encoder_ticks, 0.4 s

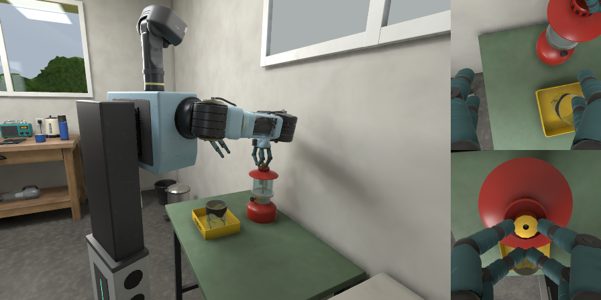R joints 82 19 -83 69 -98 91 -15, 559 -89 287, -1 0 -100, -43 -90 0, 21, tips 18 -18 131, 19 19 131, -19 7 127, -19 -8 127. L joints 68 54 -71 123 -118 70 -55, 491 108 330, 45 -31 -84, -56 -83 0, 112, tips 18 66 131, 19 -66 131, -19 -67 131, -19 66 131. Torso joints 810. Base. Camera -348 -670 600, 72 65 -23, 67 -74 2
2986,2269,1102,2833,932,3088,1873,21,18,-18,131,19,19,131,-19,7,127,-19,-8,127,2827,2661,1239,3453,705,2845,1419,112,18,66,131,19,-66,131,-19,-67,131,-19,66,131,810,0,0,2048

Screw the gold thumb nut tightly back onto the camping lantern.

2980,2210,1122,2739,908,3096,2578,6,19,-13,130,18,11,129,-19,11,129,-19,-11,129,2827,2662,1239,3454,705,2845,1419,112,18,66,131,19,-66,131,-19,-66,131,-19,66,131,810,0,0,2048
